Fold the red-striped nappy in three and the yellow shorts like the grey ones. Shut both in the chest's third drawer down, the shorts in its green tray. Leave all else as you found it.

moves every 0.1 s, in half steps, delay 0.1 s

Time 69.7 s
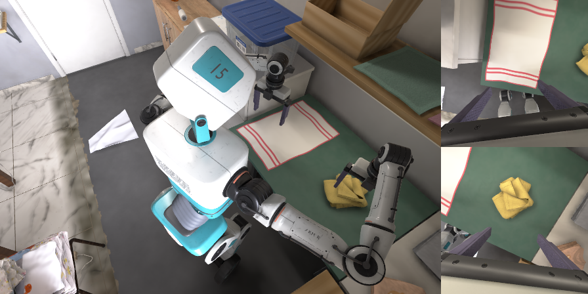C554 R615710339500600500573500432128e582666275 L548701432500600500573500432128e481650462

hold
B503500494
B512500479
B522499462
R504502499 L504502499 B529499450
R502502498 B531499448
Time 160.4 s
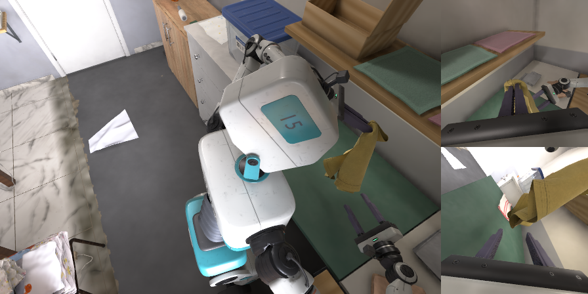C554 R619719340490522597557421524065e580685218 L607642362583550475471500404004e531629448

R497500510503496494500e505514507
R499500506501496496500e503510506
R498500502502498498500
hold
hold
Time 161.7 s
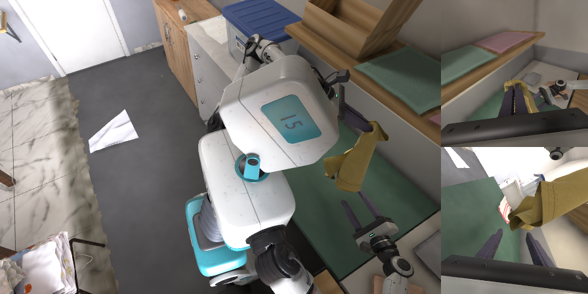C554 R618720345487520597551417523065e582690221 L607642362583550475471500404004e531629448

R492510542e511530523
R492510544e511530525
R492510542e511528525
R491508540e509526523
R494506531e507520519
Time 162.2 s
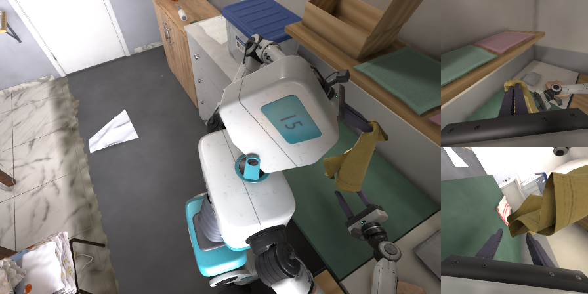C554 R616723357487520597551417524065e585698227 L607642362583550475471500404004e531629448

R497504521e504514514
hold
R500502502
R500500500
R500500500500500500486
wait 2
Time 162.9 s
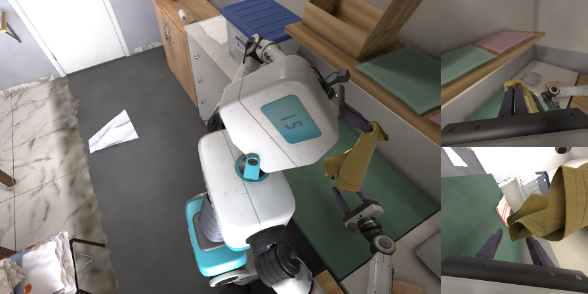C554 R615724360487520597551417524065e586701231 L607642361583550475471500404004e531629448

hold
hold
hold
R500500500500500500487
hold
hold
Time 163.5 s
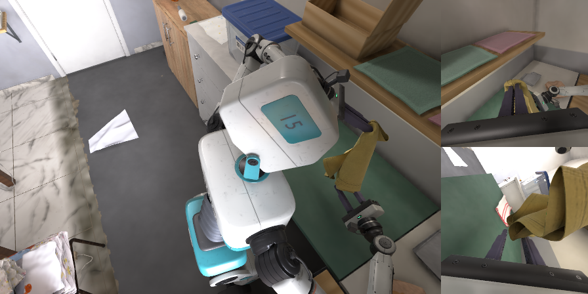C554 R615724360487520597551417524038e586701231 L607642362583550475471500404004e531629448

hold
R500500500500500500488
hold
hold
hold
hold
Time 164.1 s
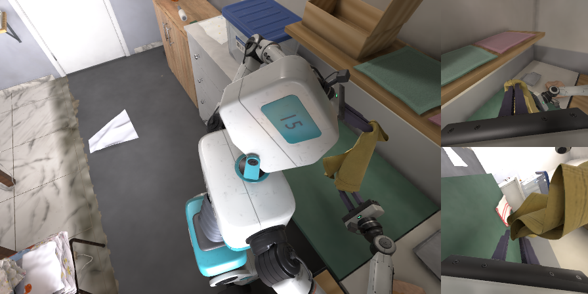C554 R615724360487520597551417524026e586701231 L607642362583550475471500404004e531629448

hold
hold
hold
hold
hold
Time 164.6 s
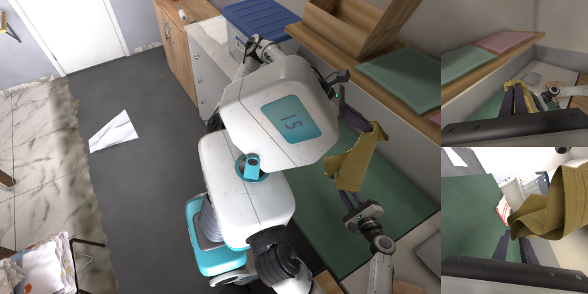C554 R615724360487520597551417524026e586701231 L607642362583550475471500404004e531629448

hold
hold
hold
hold
hold
hold
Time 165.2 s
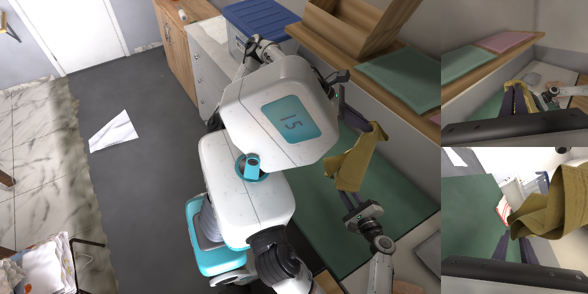C554 R615724360487520597551417524026e586701231 L607642361583550475471500404004e531629448

hold
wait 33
R500500500500500500490
R500500500500500500490
R498500500500500500490
hold
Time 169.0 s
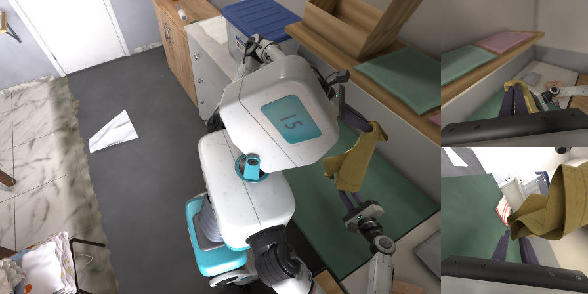C554 R615724360487520597551417524026e586701231 L607642362583550475471500404004e531629448

R500500500
R500500500500500500496
hold
hold
hold
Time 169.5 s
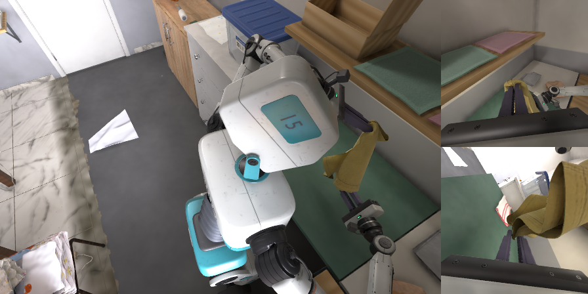C554 R615724360487520597551417524016e586701231 L607642362583550475471500404004e531629448

hold
hold
hold
R500500500500500500494
R500500500500500500494
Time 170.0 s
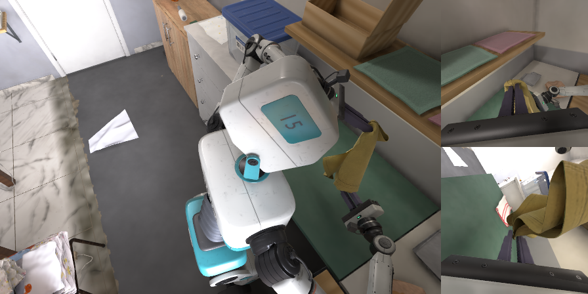C554 R615724360487520597551417524004e586701231 L607642362583550475471500404004e531629448

hold
hold
hold
hold
hold
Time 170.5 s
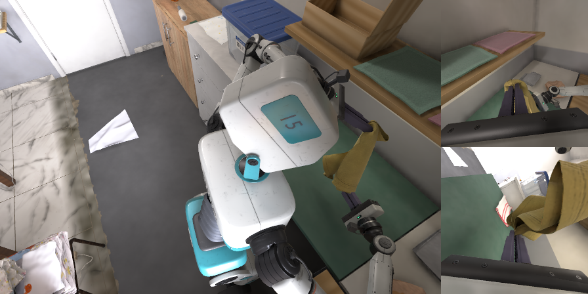C554 R615724360487520597551417523004e586701231 L607642362583550475471500404004e531629448

hold
hold
hold
hold
hold
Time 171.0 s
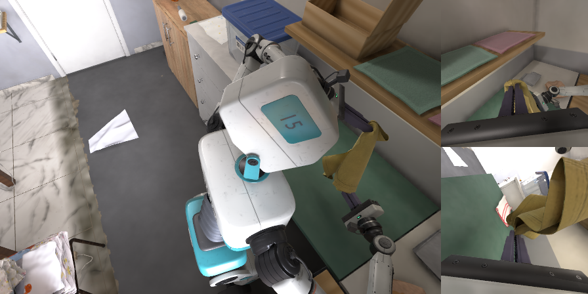C554 R615724360487520597551417524004e586701231 L607642361583550475471500404004e531629448

hold
hold
hold
hold
hold
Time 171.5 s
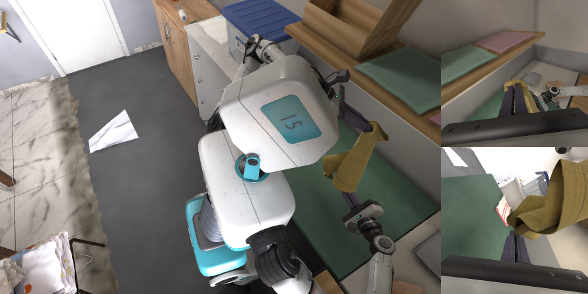C554 R615724360487520597551417524004e586701231 L607642361583550475471500404004e531629448

hold
hold
hold
hold
hold
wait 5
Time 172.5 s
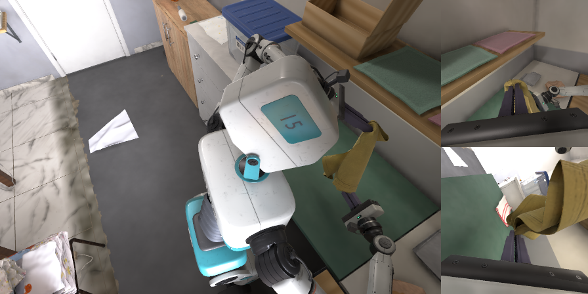C554 R615724360487520597551417524004e586701231 L607642362583550475471500404004e531629448

hold
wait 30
R502500498498500500500 L500500502
R501498496496500499500e500500500 L499500504
R503496494494500499500 L499502508500502500500
R503494492492500499500 L498504512500504500500
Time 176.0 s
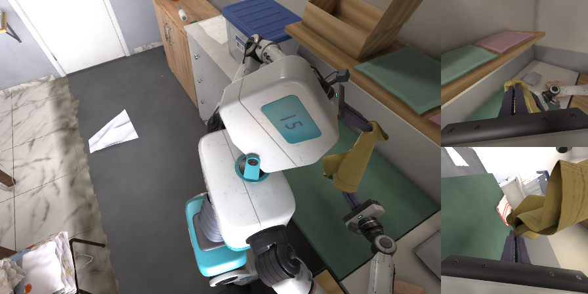C554 R615723360487522597550417525004e586701230 L607642362583550475471500404004e531629448

R505492491490500497500 L498506516500504498500
R507490489486500498500 L497508519500504498500
R508486485481500497500 L497510523500506500500
R509482481479498497500 L496514529500506500500
R511480478477498497500 L496518533500506500500
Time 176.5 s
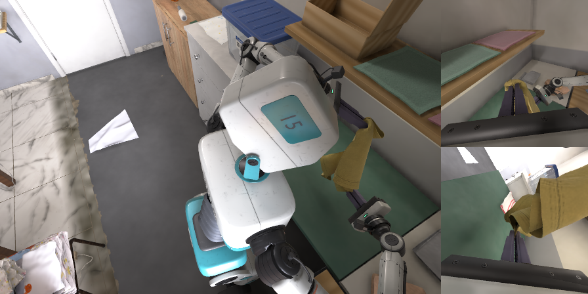C554 R617720356488535593549420536004e588693229 L606644367582550471466500406004e528634454

R513476478475500495500 L496522533500506500500
R513472476475502495500 L496524533500508500500
R511470476475502495500 L494528533500508500500
R511466478475502493500 L496532533500508500500
R511462478475504493500 L498536531500510500500
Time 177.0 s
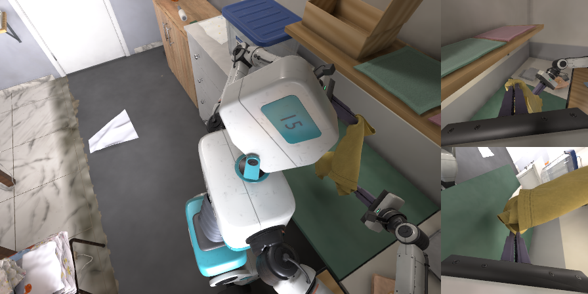C554 R620714350490554584546428552004e591681228 L605650376580550465460500408004e521645462

R509454479477508493500 L498542529500510502500e463536521
R509448481479510491500 L500548526500510502500e464536519
R506444485480510489500 L502554518502512500500e470536516
R505442489484512488500 L505558509500512500500
R503440492490514487500 L505560505500510500500
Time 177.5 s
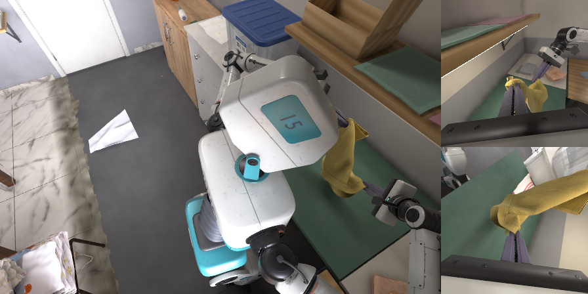C554 R623699345503572569545437564004e593669230 L605664383575550457450500413004e511656467

R499438492492514489500 L505562503500510498500
R497436494493514491500 L504564501500508498500
R497438494493512491500e499456510 L504564501500508500500
R497440494495512493500 L504562501498508500500
R497440494497512492500 L504562501498506498500
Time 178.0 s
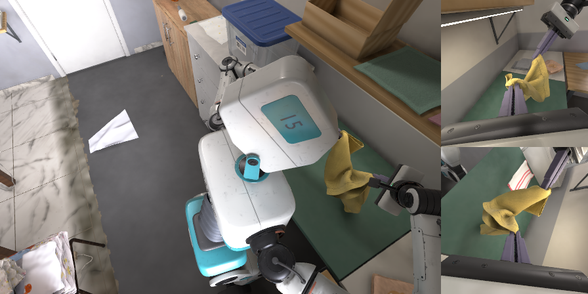C554 R623682343519576562547437562004e594658232 L607682384571549450443500418004e507664469

R497440494497512492500 L504564499500506498500
R495442495497514494500 L502562500500506498500
R495446497499512494500 L502558500500506500500
R496452499499510494500 L502554498500504500500
R497458496499510494500 L502546498500504498500
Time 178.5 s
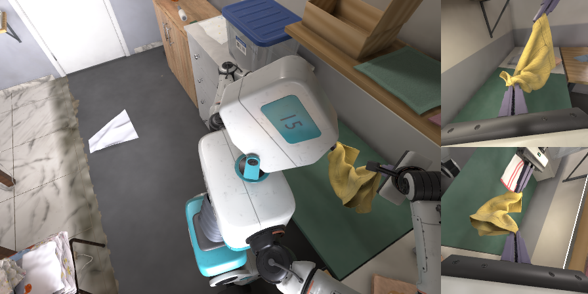C554 R622666341532576557550435558004e593649236 L608699384569548446438500422004e505671470

R498464498499508496500 L502538500e496506503
R496470499501506496500 L500530500500502500500
R498478498501504496500e492482501 L500522498500502500500
R498486498500504498500 L500516498
R498492500 L500510500498502500522
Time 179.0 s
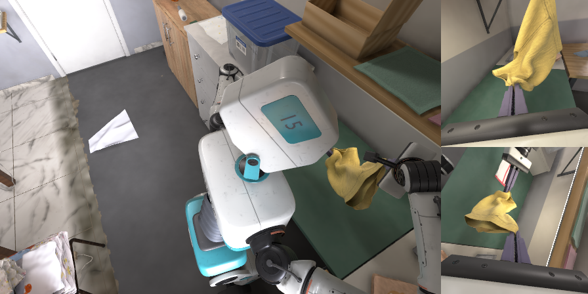C554 R621657341538574555551433554004e592643238 L608708383568547444436500423004e505673470

R500496500
L500502500500500500500
hold
hold
hold
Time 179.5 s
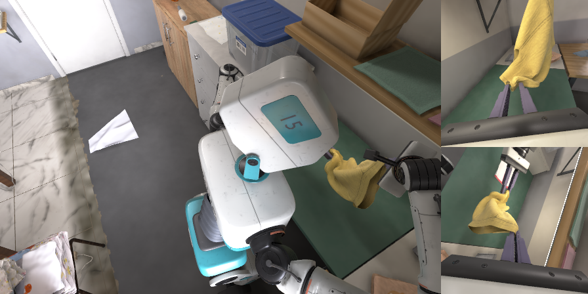C554 R621657341539574555552433554004e592642238 L608709384568547443436500423026e505674470

L500498500500500500532
hold
L500500500
hold
L500500500500500500519
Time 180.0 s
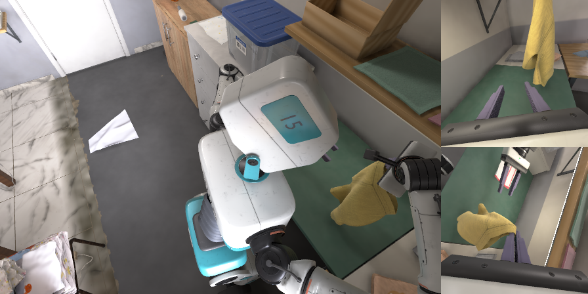C554 R621657341539574555552434554004e592642238 L608709384568547443436500423058e505674470

hold
hold
hold
hold
hold
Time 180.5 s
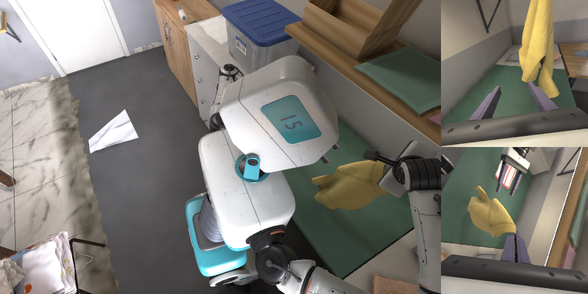C554 R621657341539574555552433554004e592642238 L608709384568547443436500423077e505674470

hold
hold
hold
hold
hold
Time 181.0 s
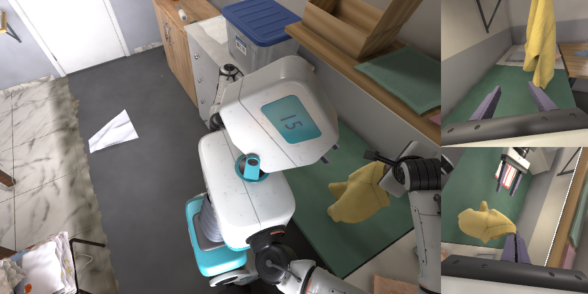C554 R621657341539574555552434554004e592642238 L608709384568547443436500423077e505674470

hold
hold
hold
hold
hold
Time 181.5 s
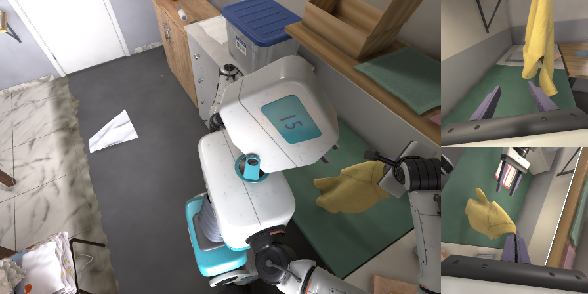C554 R621657341539574555552433554004e592642238 L608709384568547443436500423077e505674470

hold
hold
hold
hold
hold
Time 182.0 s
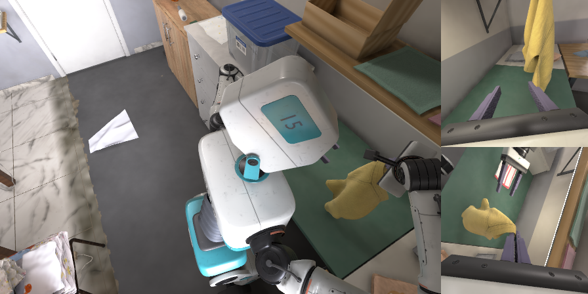C554 R621657341539574555552433554004e592642238 L608709384568547443436500423077e505674470

hold
hold
hold
hold
hold
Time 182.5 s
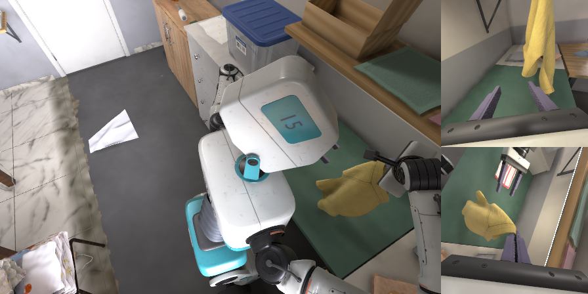C554 R621657341539574555552433554004e592642238 L608709384568547443436500423077e505674470

hold
hold
hold
hold
hold
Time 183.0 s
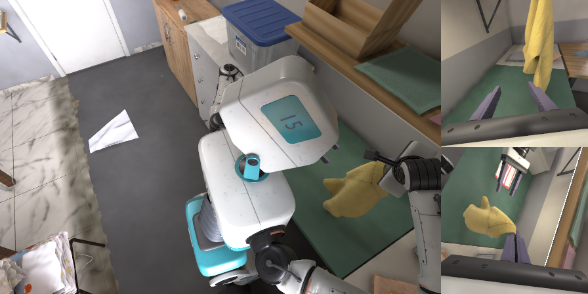C554 R621657341539574555552433554004e592642238 L608709384568547443436500423077e505674470

hold
hold
hold
hold
hold
